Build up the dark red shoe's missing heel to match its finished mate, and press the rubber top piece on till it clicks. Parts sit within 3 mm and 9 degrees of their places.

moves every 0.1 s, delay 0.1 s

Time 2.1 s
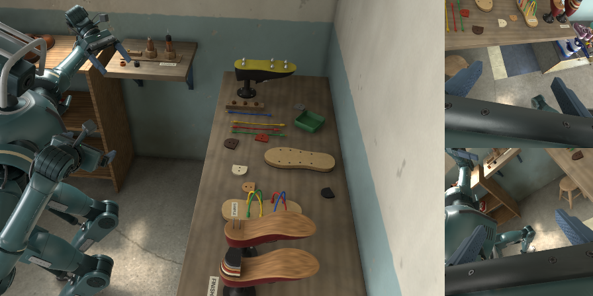C540 R418667450504550587592533477110e376695372 L413670559563564455447492416110e364689635

hold
R500498500 L500498500
R500494500e500494500 L500494500e500494500
R500489500e499488500 L500489500e499489500
R500484500e501485500 L500484500e500484500
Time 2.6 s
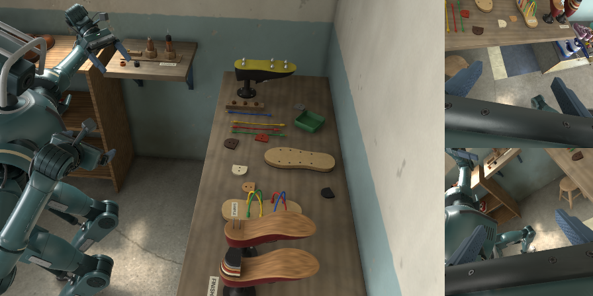C540 R418665450504550587592533477110e376695372 L413668559562564455447492416110e365688635

R500479500e504483501 L500479500e503481499
R501476500e506481502 L500475500e505478499
R500476500e503479501 L500477500e502478499
R500479500e501479500 L500479500e500479500
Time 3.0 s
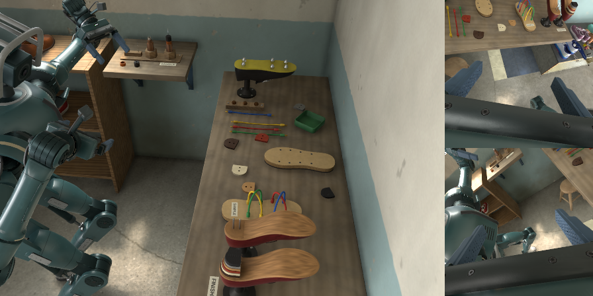C540 R418656450504550587592533477110e378687373 L413659559563564455447492416110e366680634

R499480500e499480500 L500480500e499479500
R500481500e498480499 L500481500e499480500
R500480500e499479500 L500480500e500480500
R500479500e501479500 L500479500e501479500
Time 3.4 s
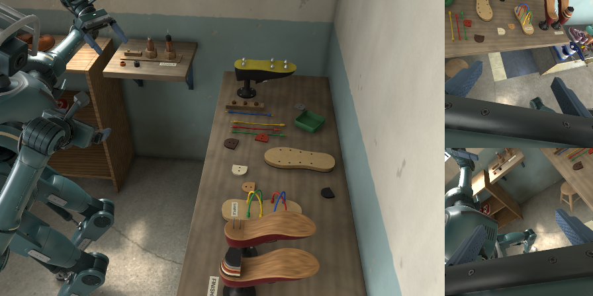C540 R418647450504550587592533477110e378678373 L413651559562564455447492416110e366671634

R500478500e500478500 L500478500e500478500
R500478500e499477500 L500478500e499478500
R500481500e499480500 L500481500e499480500
R500482500e499482500 L500482500e500482500
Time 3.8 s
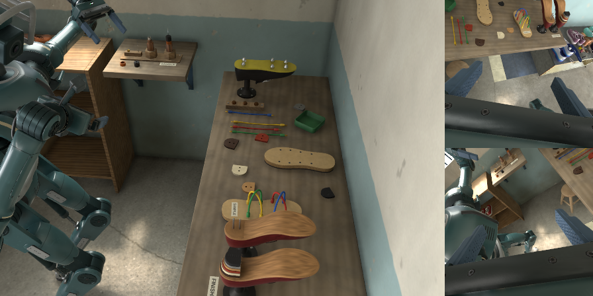C540 R418638450504550587592533477110e378669373 L413641559563564455447492415110e366662634

R500483500e499482500 L500483500e499482500
R500483500e499482500 L500483500e499483501
R500480500e500481500 L500480500e500480500
R500479500e500479500 L500479500e501479500
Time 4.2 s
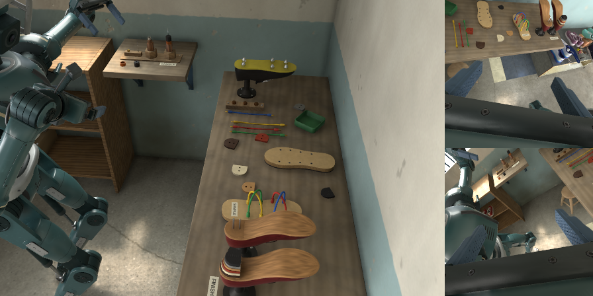C540 R418631450504550587592533477110e378662373 L413634559563564455447492416110e365654634

R500478500e500478500 L500478500e500478500
R500478500e499477500 L500478500e499477500
R500479500e499478500 L500479500e499478500
R500482500e496479499 L500482500e498481501
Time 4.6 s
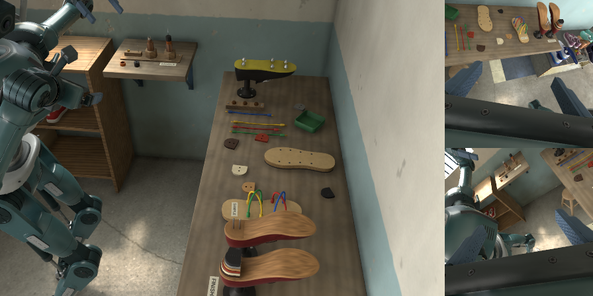C540 R418621450504550587592533477110e378652373 L413624559562564455447492416110e365645634

R500486500e492480498 L500486500e495483502
R500493500e494488498 L500493500e496490501
hold
hold
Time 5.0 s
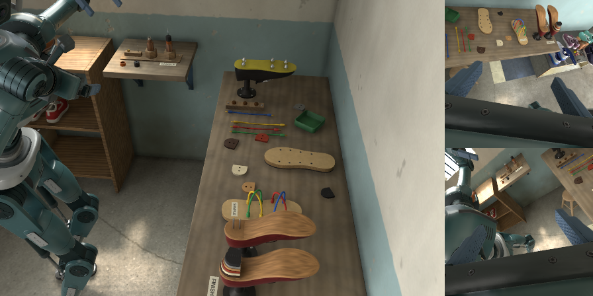C540 R418617450504550587592533477110e375644372 L413620559562564455447492416110e364638635

hold
hold
hold
B502500497
B508501488
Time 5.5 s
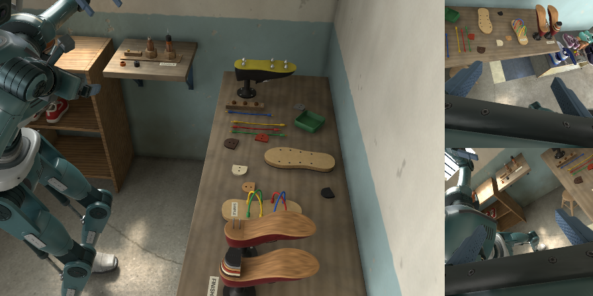C540 R418617450504550587592533477110e376645372 L413620559562564455447492416110e364638635

B519503474
B530504460
B539504447
B546504437
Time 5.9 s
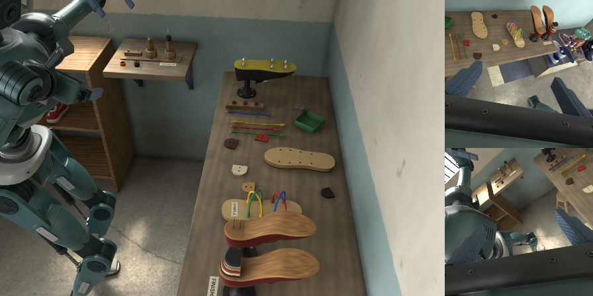C540 R422616446512550586589533469110e374645371 L426619555558563450440492420110e380638634

B551505429
B554505425
B554505425
B553504427
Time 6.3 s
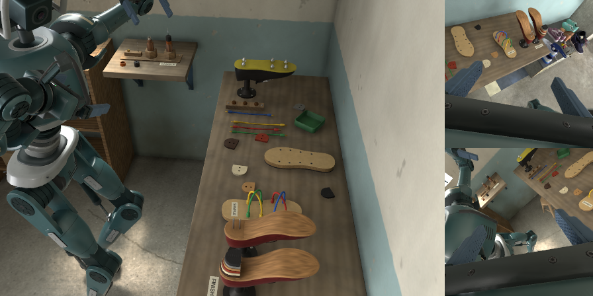C540 R430616432529550582581533451110e367645370 L457620538547564438425492435110e426638626

B549504432
B542504440
B535504451
B526503464
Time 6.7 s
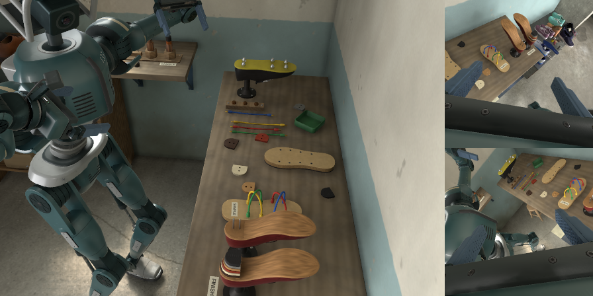C540 R434617418544550575570533437110e361645370 L481620517534564431414492450110e470638609

B515502478
hold
hold
hold
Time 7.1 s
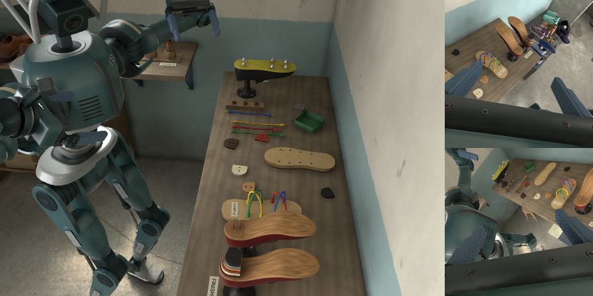C540 R435617414548550572566533433110e358645370 L487620510530564429411492455110e485638600

hold
hold
hold
hold
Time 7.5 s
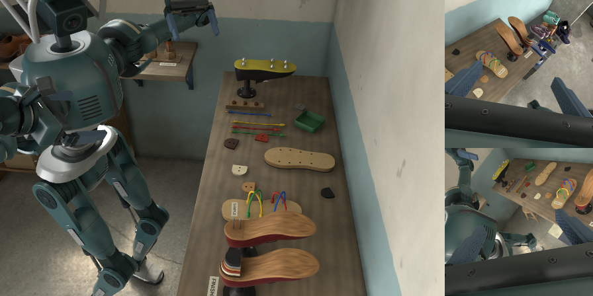C540 R435617415548550572566533433110e358645370 L487619511530564429411492455110e484638601

L502508503500500500471
L505518507501499501500
L509534514503497503500
L512547520504495505500
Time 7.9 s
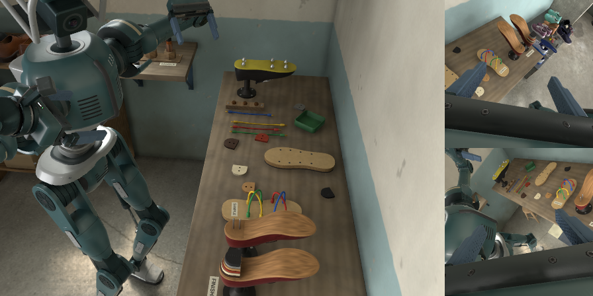C540 R435616415548550572566533433110e358645370 L488625513530565430412491454093e481640604

L514556523505494506500
L515557524506493507500
L515558524507491508500
L515559525508490508500e464491513
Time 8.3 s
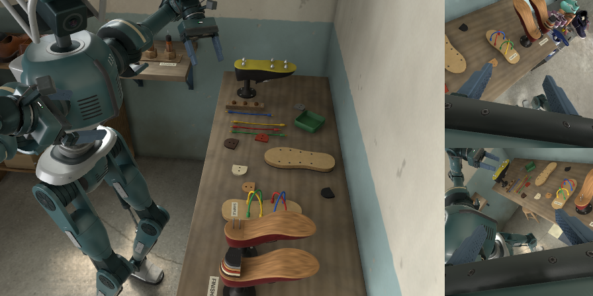C540 R435616415548550572566533433110e358645370 L495648522530573438418487445081e459641619

L515559525509490507500e477493507
L515559525509489507500
L515559525508488507500
L514558525508488506500
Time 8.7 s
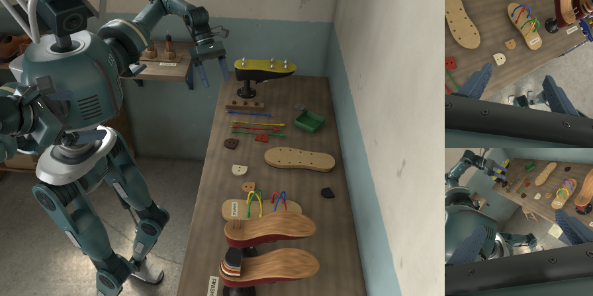C540 R435616415548550572566533433110e358645370 L501673532530583453429486431081e448637623

L514558524509488506500
L515558524509488505500
L515558524508488505500
L514558524508488504500
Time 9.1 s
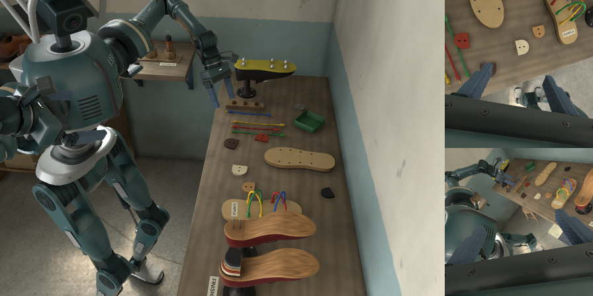C540 R435616415548550572566533433110e358645370 L508698543530590468443490418081e450636622

L514558523508489503500
L513557522507490502500
L512552520506491502500
L510544516505493501500
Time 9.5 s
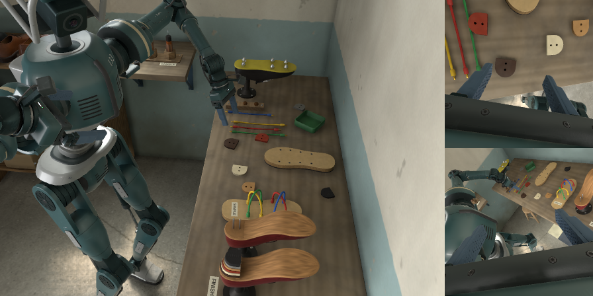C540 R435616415548550572566533433110e358645370 L514723552529594482457496410081e458641619

L507532511503496501500
L503520505502498501500
L501509502501499500500
hold
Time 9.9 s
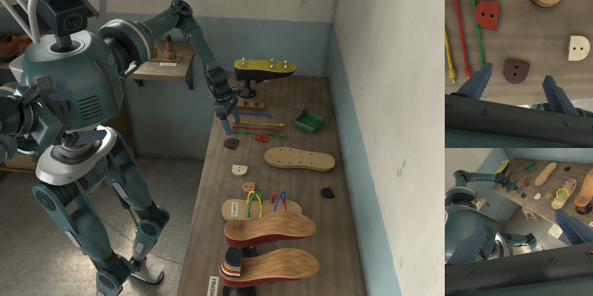C540 R435616415548550572566533433110e358645370 L516735556528595488462500407081e463647617

hold
hold
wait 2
L500508500
L499518500
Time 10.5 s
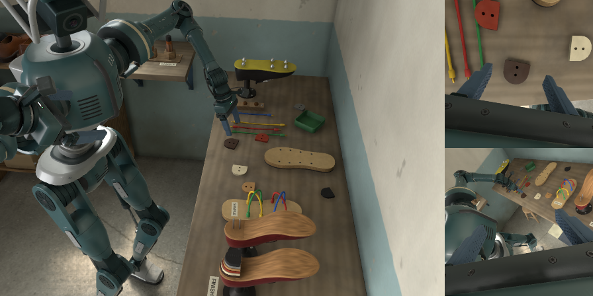C540 R435616415548550572566533433110e358645370 L516736556529595488463500407081e463647617

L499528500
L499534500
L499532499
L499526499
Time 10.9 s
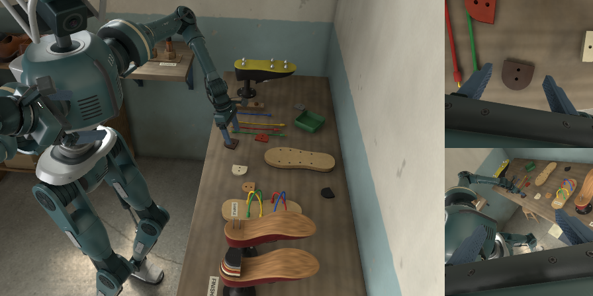C540 R435616415548550572566533433110e358645370 L516748557529595488463500407081e466652615

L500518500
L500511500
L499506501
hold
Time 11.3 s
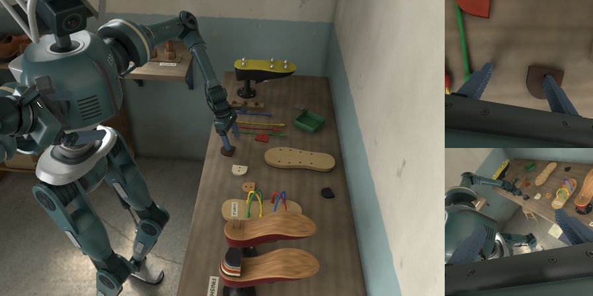C540 R434616415548550572567533433110e358645370 L516753556529595487463499407080e468656613

hold
L499496500502499501500
L498487496
L496483483502498499500
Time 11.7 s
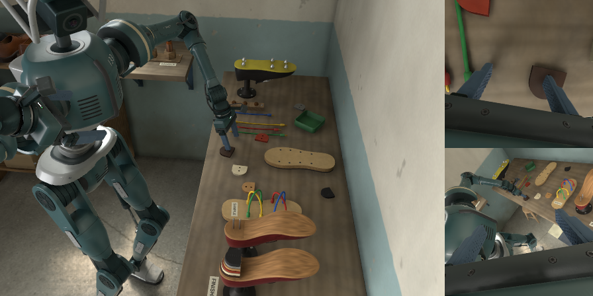C540 R435617415548550572566533433110e358645370 L516752556528595488463499407081e468656614

L492487473501497500500
L493502475501497500500e512513490
L495516484501498500500e512516488
L498518493e508512491
